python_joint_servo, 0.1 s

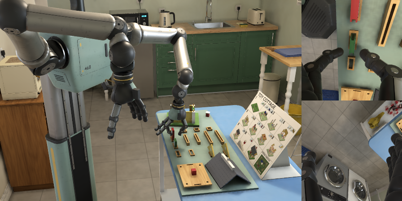R joints 138 40 -130 111 -73 31 63, 497 -254 1242, 0 0 -100, 0 100 0, 126, tips 0 -75 145, 23 74 147, 0 74 147, -23 74 147. L joints 73 70 -113 118 -58 -18 -5, 329 337 890, -7 -5 -100, 75 66 -8, 28, tips 0 23 145, 23 -101 131, 0 -22 146, -23 -99 133. Torso joints 886. Base. Camera 1114 -978 1722, -54 75 -39, 82 57 -3
right.servo_j([2.416, 0.701, -2.264, 1.934, -1.271, 0.541, 1.094])
right.gripper.move(0.126)
right.move_thumb(0.000, -0.075, 0.145)
right.move_index(0.023, 0.074, 0.147)
right.move_middle(0.000, 0.074, 0.147)
right.move_ring(-0.023, 0.074, 0.147)
left.servo_j([1.279, 1.216, -1.964, 2.061, -1.018, -0.310, -0.094])
left.gripper.move(0.028)
left.move_thumb(0.000, 0.023, 0.145)
left.move_index(0.023, -0.101, 0.131)
left.move_middle(0.000, -0.022, 0.146)
left.move_ring(-0.023, -0.099, 0.133)
torso.move(0.886)
base.move(0.000, 0.000, 0.000)

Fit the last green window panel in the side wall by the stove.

right.servo_j([2.418, 0.701, -2.263, 1.936, -1.272, 0.542, 1.095])
left.servo_j([1.262, 1.193, -1.981, 2.038, -0.976, -0.317, -0.100])
left.move_thumb(0.000, 0.024, 0.145)
left.move_index(0.023, -0.103, 0.129)
left.move_ring(-0.023, -0.103, 0.128)
